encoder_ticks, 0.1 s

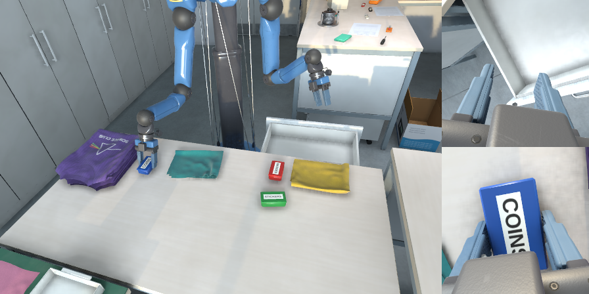R joints 30 15 89 2 -83 -6, 543 -471 822, 34 -15 -93, -40 -91 0, 60. L joints 33 -3 136 6 -103 -97, 415 401 957, 46 17 -87, -81 -33 -49, 50. Torso joints 667. Base. Camera 1588 -155 1713, -78 3 -63, 10 99 -8
2388,2218,3060,2075,1109,1981,60,2418,2008,3591,2117,872,940,50,667,0,0,2048

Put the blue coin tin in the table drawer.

2388,2217,3081,2075,1091,1982,55,2419,2008,3591,2118,872,939,50,667,0,0,2048
